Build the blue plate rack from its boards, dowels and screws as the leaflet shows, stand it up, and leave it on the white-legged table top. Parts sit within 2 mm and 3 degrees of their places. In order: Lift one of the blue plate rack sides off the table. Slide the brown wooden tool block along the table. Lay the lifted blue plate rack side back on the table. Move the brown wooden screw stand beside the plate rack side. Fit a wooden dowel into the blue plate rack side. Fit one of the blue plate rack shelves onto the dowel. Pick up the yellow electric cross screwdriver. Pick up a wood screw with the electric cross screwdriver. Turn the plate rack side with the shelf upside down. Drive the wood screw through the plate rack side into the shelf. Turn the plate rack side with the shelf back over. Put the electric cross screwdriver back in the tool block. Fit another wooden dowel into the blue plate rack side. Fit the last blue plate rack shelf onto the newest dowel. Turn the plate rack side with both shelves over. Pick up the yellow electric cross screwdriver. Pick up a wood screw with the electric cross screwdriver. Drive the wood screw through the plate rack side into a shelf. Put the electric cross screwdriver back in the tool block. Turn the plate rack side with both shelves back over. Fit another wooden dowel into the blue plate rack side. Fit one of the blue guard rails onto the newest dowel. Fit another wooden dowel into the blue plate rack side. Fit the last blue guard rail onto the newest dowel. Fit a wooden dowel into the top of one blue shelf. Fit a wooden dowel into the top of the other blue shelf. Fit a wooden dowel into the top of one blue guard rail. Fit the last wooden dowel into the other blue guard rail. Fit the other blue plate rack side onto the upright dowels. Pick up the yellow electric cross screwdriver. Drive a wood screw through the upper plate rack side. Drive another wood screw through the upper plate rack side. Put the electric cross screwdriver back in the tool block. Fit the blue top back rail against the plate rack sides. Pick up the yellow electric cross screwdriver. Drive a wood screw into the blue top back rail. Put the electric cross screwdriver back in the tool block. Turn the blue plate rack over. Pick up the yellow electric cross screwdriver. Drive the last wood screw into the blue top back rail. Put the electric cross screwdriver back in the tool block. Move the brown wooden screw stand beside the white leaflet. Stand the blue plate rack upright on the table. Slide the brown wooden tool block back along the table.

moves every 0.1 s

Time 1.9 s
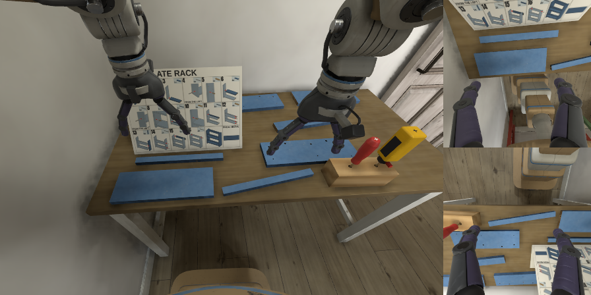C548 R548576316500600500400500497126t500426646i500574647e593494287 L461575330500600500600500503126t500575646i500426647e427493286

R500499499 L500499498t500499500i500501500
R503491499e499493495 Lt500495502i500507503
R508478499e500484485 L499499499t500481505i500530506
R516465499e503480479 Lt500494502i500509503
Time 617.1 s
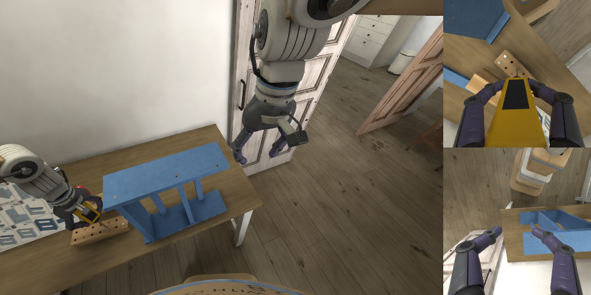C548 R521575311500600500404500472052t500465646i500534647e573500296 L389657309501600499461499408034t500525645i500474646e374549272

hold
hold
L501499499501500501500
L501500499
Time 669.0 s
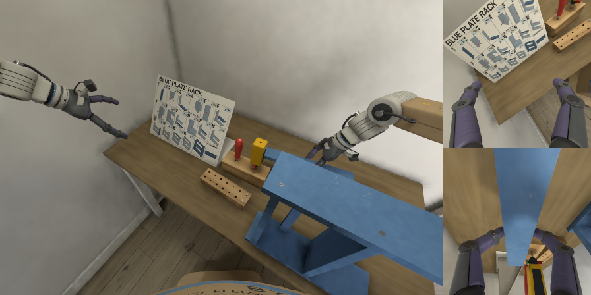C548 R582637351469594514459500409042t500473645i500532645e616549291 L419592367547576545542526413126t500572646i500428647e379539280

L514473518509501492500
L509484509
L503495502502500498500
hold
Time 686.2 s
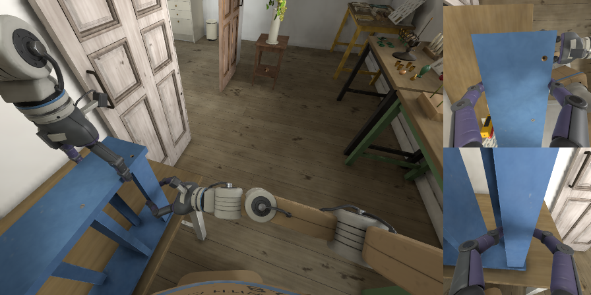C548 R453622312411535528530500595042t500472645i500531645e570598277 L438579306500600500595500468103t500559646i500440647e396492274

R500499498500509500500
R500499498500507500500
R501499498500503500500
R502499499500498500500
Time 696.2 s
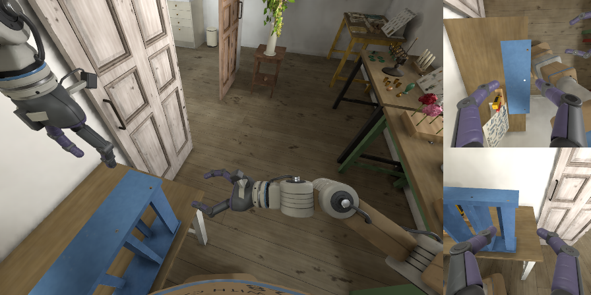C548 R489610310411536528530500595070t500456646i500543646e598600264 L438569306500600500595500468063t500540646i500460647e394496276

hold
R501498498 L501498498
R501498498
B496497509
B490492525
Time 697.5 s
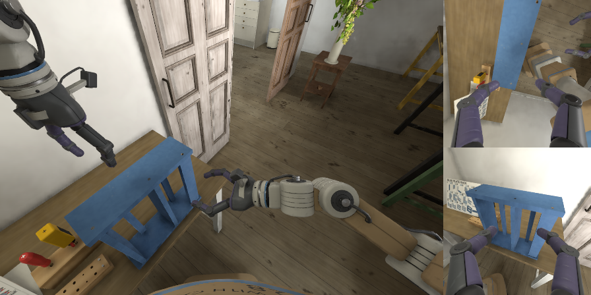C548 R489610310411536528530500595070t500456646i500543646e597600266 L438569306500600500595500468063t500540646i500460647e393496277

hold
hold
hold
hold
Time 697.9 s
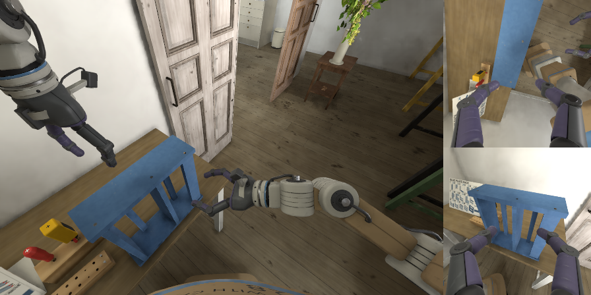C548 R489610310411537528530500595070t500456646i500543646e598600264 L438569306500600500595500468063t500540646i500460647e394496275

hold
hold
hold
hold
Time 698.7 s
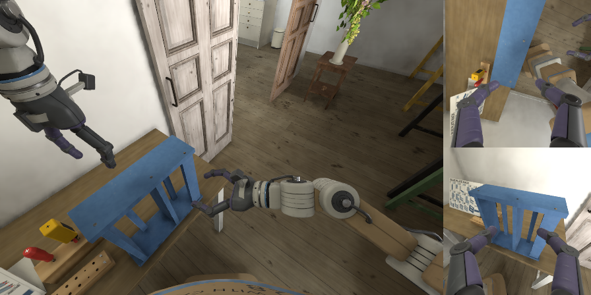C548 R489610310411536528530500595070t500456646i500543646e598600264 L437570306500600500596500471063t500540646i500460647e392496274

L468529495500464500500e480505486
L462536495500457500500e475517490
L460538495500455500500e472527492
L460538495501455501500e472530491
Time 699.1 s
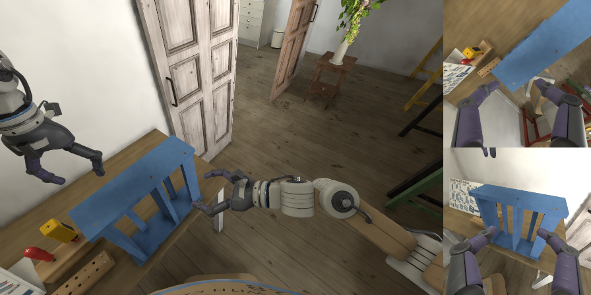C548 R489610310411537528530500595070t500456646i500543646e598600264 L421586304501600499594499534063t500540646i500460647e382502269

L460539494500454501500e473531490
L461538494500455501500e476530489
L460539494500454501500e478534488
L461538494501455501500e481532486
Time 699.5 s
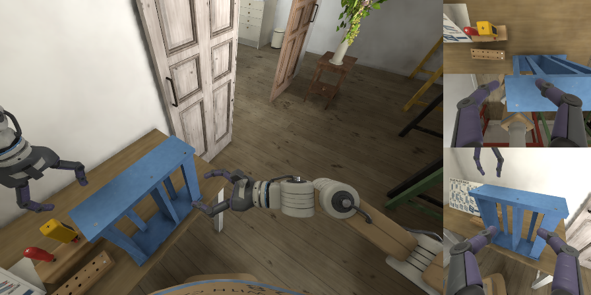C548 R489610310411537528530500595070t500456646i500543646e598600264 L404604303501600499551500586063t500540646i500460647e371517264

L460539494501454501500
L460538495500455501500
L460538495500454501500
L460538496501454502500e491530488
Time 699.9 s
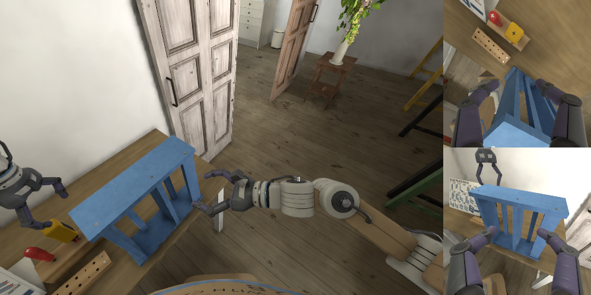C548 R489610310411537528530500595070t500456646i500543646e599600264 L386622301501600499485501599063t500540646i500460647e365529257

L460538495501454502500e492529488
L460537495501455501500e496525493
L466532496501461501500e499519497
L473525497501469501500
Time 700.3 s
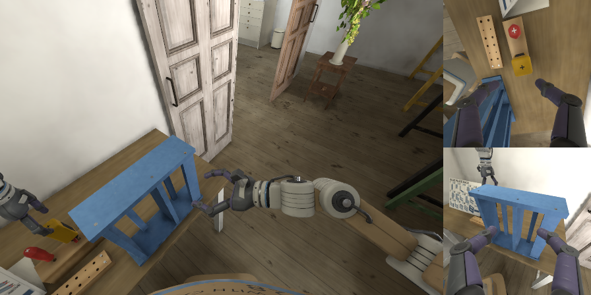C548 R489610310411537528530500595070t500456646i500543646e599600264 L369638299501600499428501570063t500540646i500460647e363539254

L486512499501483501500
hold
L501498500
hold
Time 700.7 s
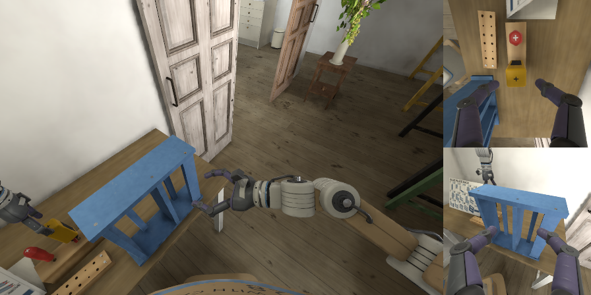C548 R489610310411537528530500595070t500456646i500543646e599600264 L365642299500600500419500558063t500540646i500460647e363541254

L501501499
L502513498
L502526498
L501535498501501501500
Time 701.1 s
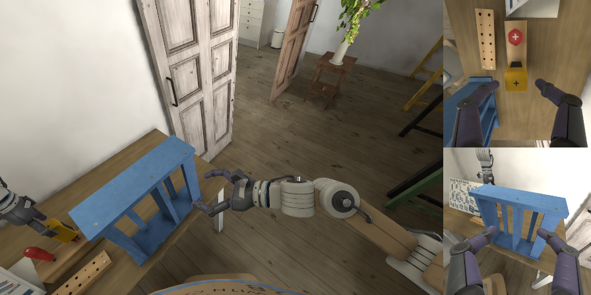C548 R489610310411537528530500595070t500456646i500543646e599600265 L365648299500600500419500558063t500540646i500460647e364543256

L501538498
L501536499501500500500
L501530499
L501524499
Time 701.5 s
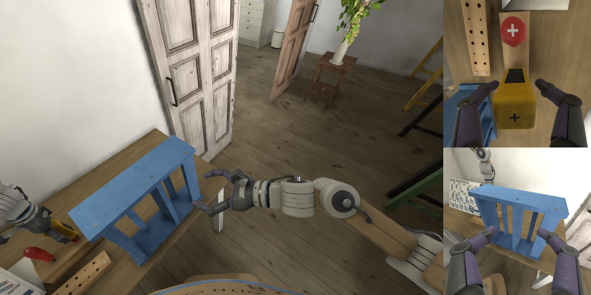C548 R489610310411537528530500595070t500456646i500543646e599600264 L365664298500600500419500559063t500540646i500460647e368552262

L502516499
L502507499
hold
hold
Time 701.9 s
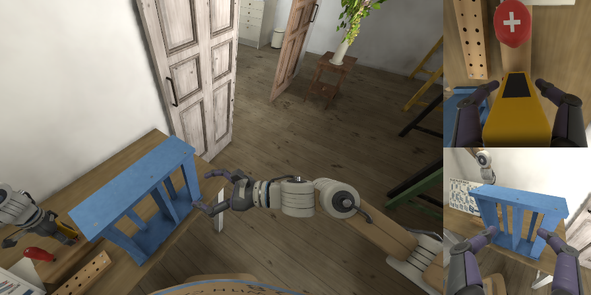C548 R489610310411537528530500595070t500456646i500543646e599600264 L366669298500600500419500559063t500540646i500460647e369555264

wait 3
L500498499
hold
hold
L501498499
hold
Lt500495500i500505500
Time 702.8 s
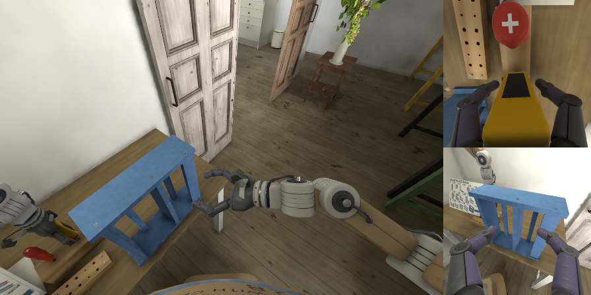C548 R489610310411537528530500595070t500456646i500543646e599600264 L365669299500600500419500559063t500540646i500460647e369555264

hold
Lt500495500i500505500
Lt500495500i500505500
Lt500495500i500505500
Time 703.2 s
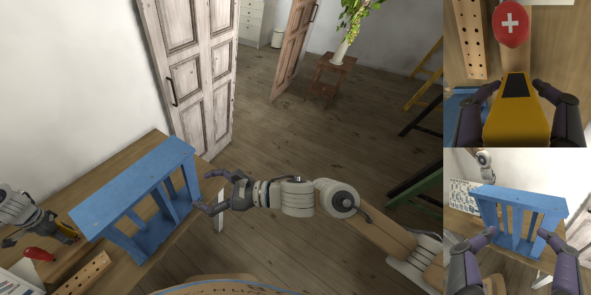C548 R489610310411537528530500595070t500456646i500543646e599600264 L365669299500600500419500559053t500535646i500465647e369555264

Lt500495500i500505500
Lt500495500i500505500
Lt500495500i500505500
Lt500495500i500505500
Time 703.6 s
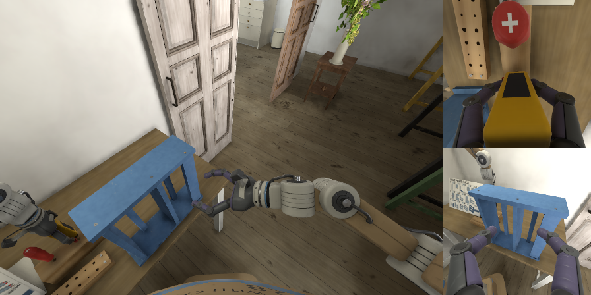C548 R489610310411537528530500595070t500456646i500543646e599600264 L365669299500600500419500559041t500529646i500471647e369555264

Lt500499500i500501500
Lt500486496i500522493
Lt500472488i500542480
Lt500462480i500552467
Li500551468
Lt500463480i500552467
Lt500463481
L501497499
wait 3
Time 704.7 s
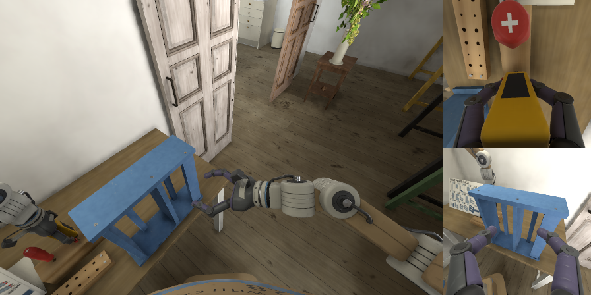C548 R489610310411537528530500595070t500456646i500543646e599600264 L365669299500600500419500559035t500525645i500474646e369555264

L501496499
hold
hold
hold
L501491499
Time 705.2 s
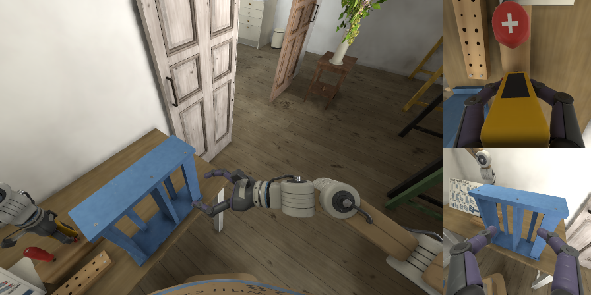C548 R489610310411537528530500595070t500456646i500543646e599600264 L365669299500600500419500559035t500525645i500474646e369555263

L501484499
L501479498
L502476499
L502471499
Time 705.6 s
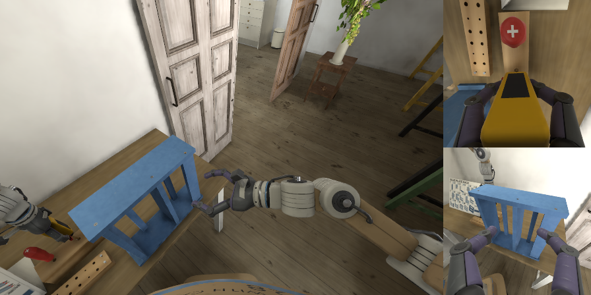C548 R489610310411536528530500595070t500456646i500543646e599600264 L365661299500600501419499559035t500525645i500474646e367550260

L501468499
L501468499
L502470499e496486494
L502481499
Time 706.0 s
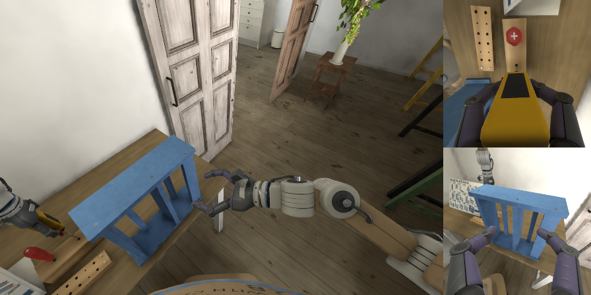C548 R489610310411536528530500595070t500456646i500543646e599600264 L365649299500600501419499559035t500525645i500474646e364544255

L501492499
hold
hold
hold
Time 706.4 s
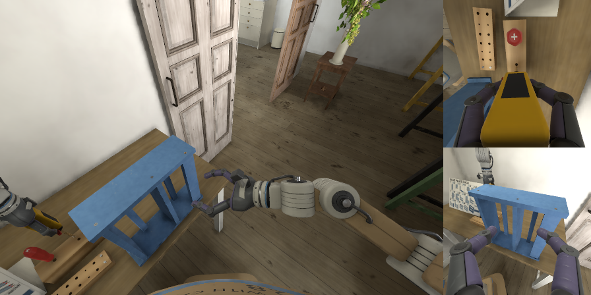C548 R489610310411537528530500595070t500456646i500543646e599600264 L365647299500600500419500559035t500525645i500474646e364543255

hold
L502498498
hold
hold
hold
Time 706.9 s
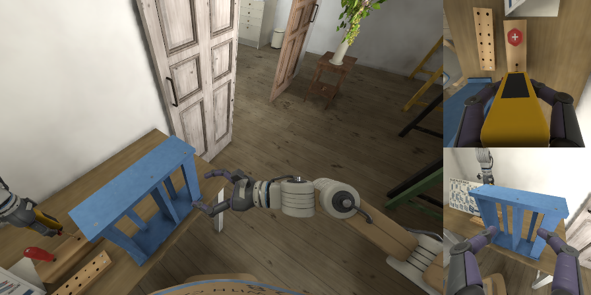C548 R489610310411537528530500595070t500456646i500543646e599600264 L366648298500600500419500559035t500525645i500474646e364543255

L515501493500501500500
L529504486
L539506480500502500500
L544507477
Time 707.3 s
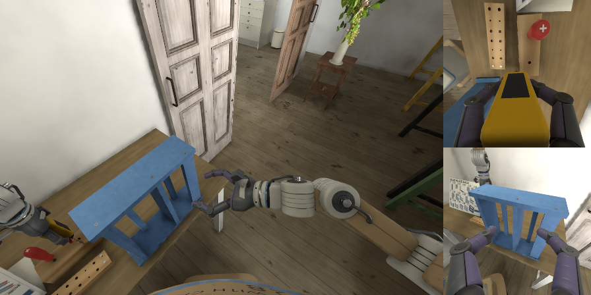C548 R489610310411537528530500595070t500456646i500543646e599600264 L378651292499600500420499560035t500525645i500474646e363544254

L541506478500502499500
L534505483
L520502490
hold
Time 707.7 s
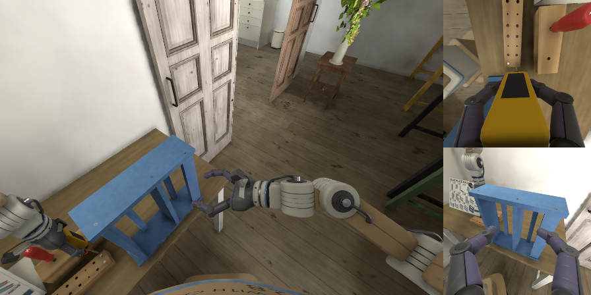C548 R489610310411537528530500595070t500456646i500543646e598600264 L389653287500600501421500561035t500525645i500474646e364546255

hold
hold
hold
L501501499499500501500
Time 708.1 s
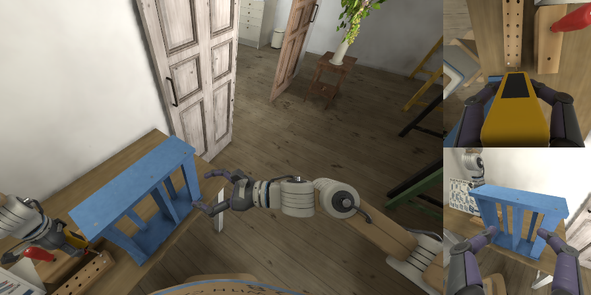C548 R489610310411537528530500595070t500456646i500543646e599600264 L389654287500600500421500561035t500525645i500474646e364546255

L501505499498500502500
L501507499
L501506499499501502500
L501503498
